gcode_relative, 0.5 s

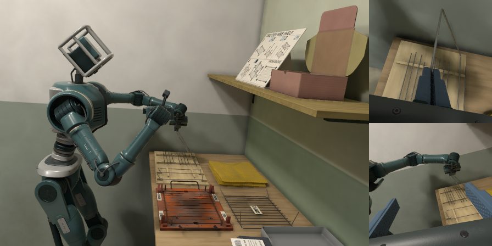R 417 -147 442, -1 100 -9, 100 1 0, 110. L 537 441 222, -4 68 -73, 100 5 -1, 3. Base. Camera 408 -1504 691, 9 97 -21, 99 -7 9

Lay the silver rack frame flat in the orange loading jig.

T2 G91 G1 X41.0 Y2.4 Z25.3 A0.0 B-0.1 C0.1 S0.3
